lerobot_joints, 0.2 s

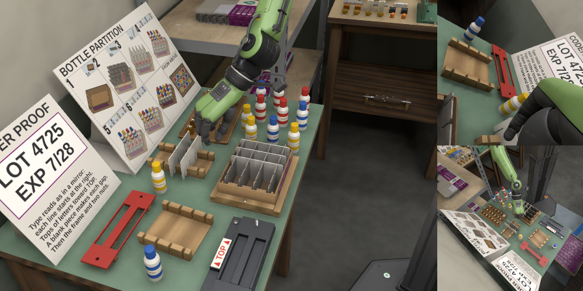R joints -47 77 100 -26 79, 337 -528 101, 2 -19 -98, 98 -21 6, 4, tips 16 33 124, 16 61 126, 6 43 74, -10 40 66. Torso joints 828. Base. Camera 871 25 688, -55 -56 -62, -68 73 -5
{"j1.pos": -47.2, "j2.pos": 76.5, "j3.pos": 99.6, "j4.pos": -26.3, "j5.pos": 79.1, "grip.pos": 4, "thumb_x.pos": 15.6, "thumb_y.pos": 33.0, "thumb_z.pos": 124.5, "index_x.pos": 16.0, "index_y.pos": 60.9, "index_z.pos": 125.7, "middle_x.pos": 6.4, "middle_y.pos": 43.3, "middle_z.pos": 73.8, "ring_x.pos": -9.9, "ring_y.pos": 40.2, "ring_z.pos": 66.0, "t1.pos": 828.0, "forward.pos": 0.0, "left.pos": 0.0, "turn_left.pos": 0.0}

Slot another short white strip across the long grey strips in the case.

{"j1.pos": -42.2, "j2.pos": 70.9, "j3.pos": 100.0, "j4.pos": -34.7, "j5.pos": 79.4, "grip.pos": 4, "thumb_x.pos": 15.6, "thumb_y.pos": 32.2, "thumb_z.pos": 124.5, "index_x.pos": 15.9, "index_y.pos": 60.8, "index_z.pos": 125.7, "middle_x.pos": 6.4, "middle_y.pos": 43.3, "middle_z.pos": 73.9, "ring_x.pos": -9.9, "ring_y.pos": 40.3, "ring_z.pos": 65.5, "t1.pos": 827.9, "forward.pos": 0.0, "left.pos": 0.0, "turn_left.pos": 0.0}
